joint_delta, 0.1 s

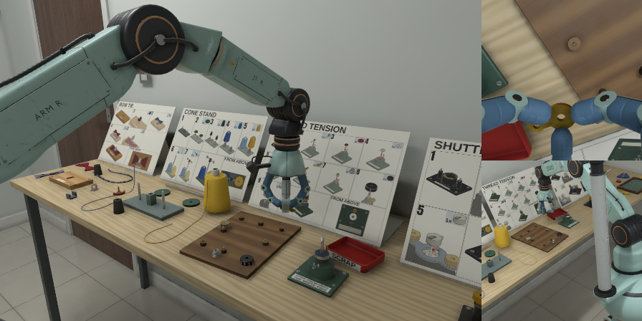R joints 2 44 65 1 63 -46, 608 -27 105, -1 0 -100, 73 69 -1, 19, tips 0 -18 133, 15 8 133, -14 8 133. Torso joints 247. Camera 20 -565 459, 62 74 -28, 76 -65 -2

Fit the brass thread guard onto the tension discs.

R517490513500497273485t500504498i495497497m504497497
